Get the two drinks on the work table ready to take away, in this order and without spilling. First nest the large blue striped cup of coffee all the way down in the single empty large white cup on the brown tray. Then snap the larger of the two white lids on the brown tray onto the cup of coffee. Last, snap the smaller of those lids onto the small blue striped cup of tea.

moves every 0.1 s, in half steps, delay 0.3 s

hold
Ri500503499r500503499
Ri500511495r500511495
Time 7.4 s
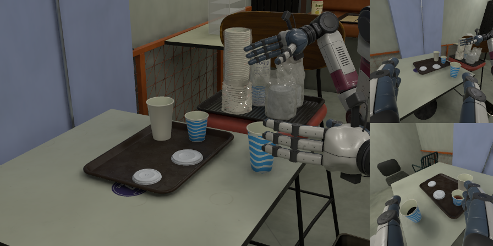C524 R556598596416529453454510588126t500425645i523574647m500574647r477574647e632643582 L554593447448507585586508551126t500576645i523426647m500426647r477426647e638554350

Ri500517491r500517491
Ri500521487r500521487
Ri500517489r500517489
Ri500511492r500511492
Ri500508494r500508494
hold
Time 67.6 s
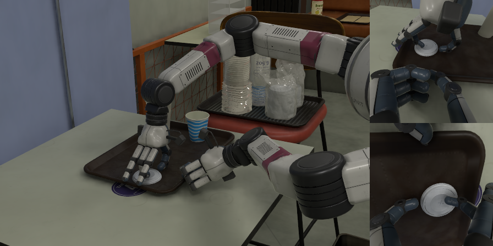C524 R474666544491598485452483414048t500467629i523603629m500532631r477603629e540581596 L498660532425553540547500588000t500500645i523489608m500489608r477489608e561613434

R494504492
R490504487
R489504485
R489504485
R490504487t500500502
R488504492
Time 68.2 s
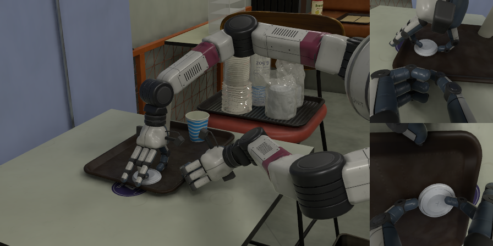C524 R473666543492599485452483414048t500466629i523603629m500532631r477603629e539581595 L498660532425553540547500588000t500500645i523489608m500489608r477489608e561614434

R486504497
R484506502
R480506504
R480506504t500502500
R482508503t500503500
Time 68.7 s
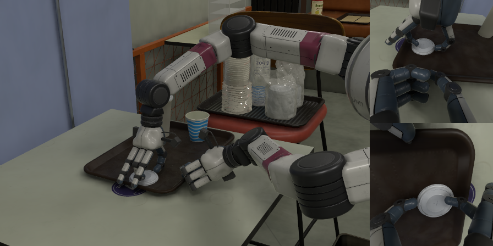C524 R471666541492599485452483414050t500464630i523603629m500532631r477603629e537581592 L498660532425553540547500588000t500500645i523489608m500489608r477489608e561614434

R486508502t500504500
hold
R493506499t500504501 Lt500506503
Rt500505501
hold
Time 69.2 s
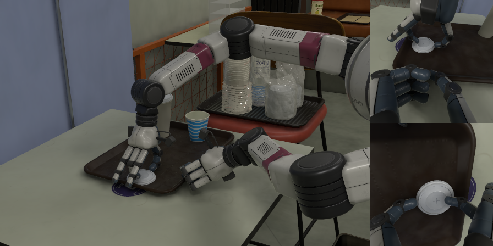C524 R468666542492599485452483414051t500464630i523603629m500532631r477603629e536582590 L498660532425553540547500588000t500500645i523489608m500489608r477489608e561614434

hold
R498506501t500506501
R500506504
R496506506
R493506505t500504501
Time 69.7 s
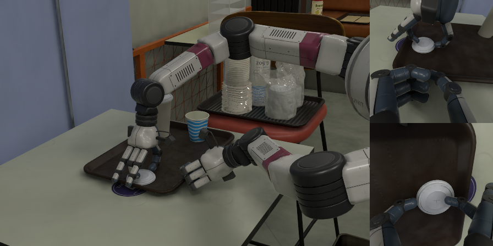C524 R468666542492599485452483414050t500464630i523603629m500532631r477603629e536582590 L498660532425553540547500588000t500500645i523489608m500489608r477489608e561614434

R490506498
R490508491
hold
R493506494
R494498496494498502500
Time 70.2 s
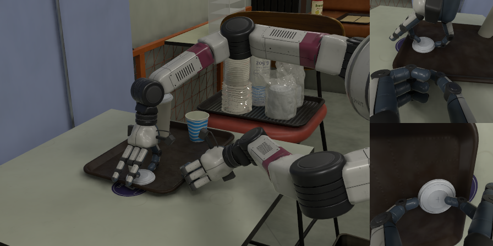C524 R467666543492599485452483414048t500467631i523603629m500532631r477603629e536582591 L498660532425553540547500588000t500500645i523489608m500489608r477489608e561614434

R493488494492498506500
R493480494490500506500t500504500
R496474495490500506500 Lt500507503
R497478499491500504500t500499498
R497482499491500504500
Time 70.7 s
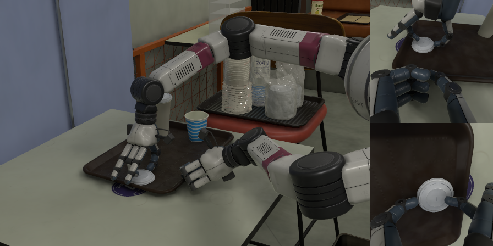C524 R466664542490598482453479414047t500467632i523603629m500532631r477603629e536582591 L498660532425553540547500588000t500499645i523489608m500489608r477489608e561614434

R497490499t500497498
hold
hold
hold
R503506507504500498500 L498512501
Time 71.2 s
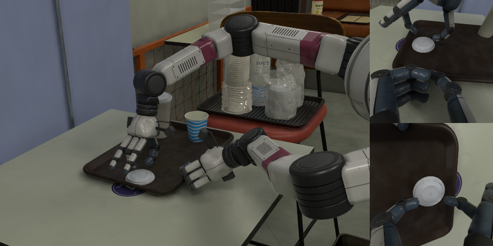C524 R466659542487596476454472416047t500467630i523603629m500532631r477603629e539581595 L498660532425553540547500588000t500500645i523489608m500489608r477489608e561613434

R504508516508500494500 L498514501
R505514517510500494500
R503520514510500494500
R503526507508500494500
R499524503
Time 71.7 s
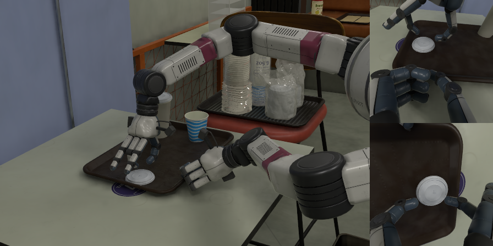C524 R467660544489597479453476415048t500466630i523603629m500532631r477603629e539581595 L498660532425552540547500588000t500500645i523489608m500489608r477489608e561614434

R498518501504500498500
hold
hold
hold
R498508501
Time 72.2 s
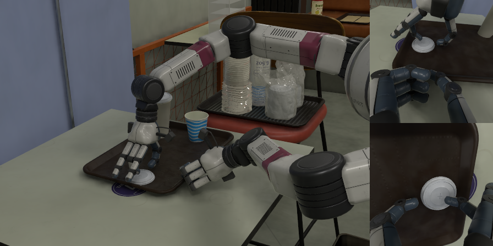C524 R467664545491598485452483414048t500466630i523603629m500532631r477603629e537581592 L498660532425552540547500588000t500500644i523489608m500489608r477489608e561614434

R497514499
R496514495
R492510492
R491504489
R491504489
hold
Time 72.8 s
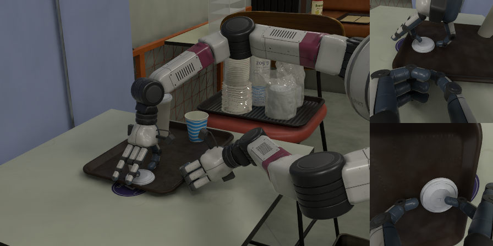C524 R467666545491599485452483414048t500466629i523603629m500532631r477603629e536582591 L498660532425552540547500588000t500500644i523489608m500489608r477489608e561614434

Rt500501500
R497504497498500501500t500502500
Rt500503500
hold
R497500497498500501500
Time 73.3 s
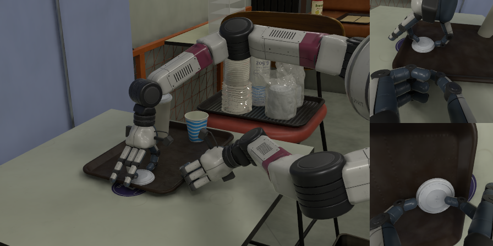C524 R466666543492599485452483414050t500464629i523603629m500532631r477603629e535582590 L498660532425552540547500588000t500500644i523489608m500489608r477489608e561614434

R497490497494500502500t500504500
R496480495491500504500t500504499
R494474496490500506500t500505499 Lt500507504
R493474494490500506500
R495478493490500506500t500506498
R495486493
